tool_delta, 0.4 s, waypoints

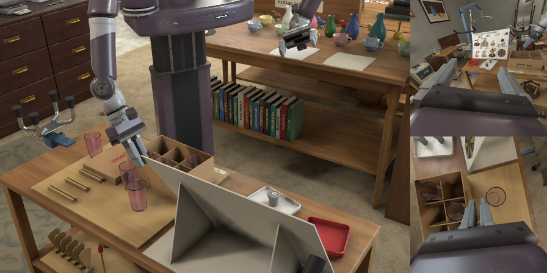R -206 663 1057, 39 87 -32, -65 2 -76, 13. L 277 492 1445, -21 7 -97, -90 37 22, 94. Base. Camera 796, -2 49 87, 100 5 0

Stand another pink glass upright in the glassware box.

R512521506502500494507 L500500500500500500500 B500500500
